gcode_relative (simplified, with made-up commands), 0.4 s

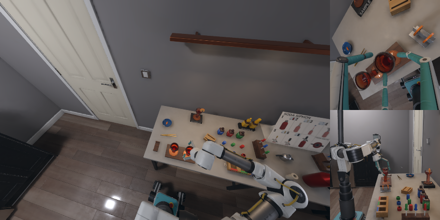R 456 -63 129, 41 19 -89, -81 -38 -45, 84, tips 0 -49 200, 41 24 199, -42 24 199. Base. Camera 131 18 980, 58 21 -78, 34 -94 0

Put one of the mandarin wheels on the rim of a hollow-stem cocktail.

G91 G1 X-16.1 Y-37.4 Z39.4 A1.3 B2.1 C-1.0 S63.5
M100 (thumb) 0.0 12.4 0.0
M100 (index) -10.0 -6.4 0.0
M100 (middle) 10.5 -6.3 0.0
